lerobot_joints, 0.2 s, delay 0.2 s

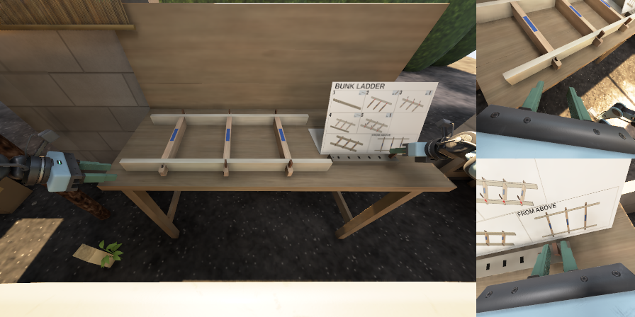R joints 99 64 -91 49 -67 34 -27, 638 -651 70, 67 -1 -74, -1 -100 1, 21. L joints 139 91 -126 112 -69 40 -37, 476 394 144, 49 -51 -71, -71 -70 1, 46. Torso joints 424. Base. Head 0 48. Camera 184 0 531, 67 0 -74, 0 -100 0
{"right_j1.pos": 98.7, "right_j2.pos": 64.3, "right_j3.pos": -91.4, "right_j4.pos": 49.2, "right_j5.pos": -66.6, "right_j6.pos": 33.7, "right_j7.pos": -26.9, "right_grip.pos": 19, "left_j1.pos": 138.9, "left_j2.pos": 90.8, "left_j3.pos": -125.6, "left_j4.pos": 112.4, "left_j5.pos": -68.7, "left_j6.pos": 40.3, "left_j7.pos": -37.1, "left_grip.pos": 42, "t1.pos": 424.0, "forward.pos": 0.0, "left.pos": 0.0, "turn_left.pos": 0.0, "pan.pos": -0.1, "tilt.pos": 48.1}

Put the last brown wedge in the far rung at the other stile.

{"right_j1.pos": 98.4, "right_j2.pos": 63.4, "right_j3.pos": -91.2, "right_j4.pos": 47.8, "right_j5.pos": -66.3, "right_j6.pos": 33.6, "right_j7.pos": -27.7, "right_grip.pos": 19, "left_j1.pos": 138.9, "left_j2.pos": 90.8, "left_j3.pos": -125.6, "left_j4.pos": 112.4, "left_j5.pos": -68.6, "left_j6.pos": 40.2, "left_j7.pos": -37.1, "left_grip.pos": 42, "t1.pos": 424.1, "forward.pos": 0.2, "left.pos": 0.1, "turn_left.pos": 0.0, "pan.pos": -0.2, "tilt.pos": 48.1}
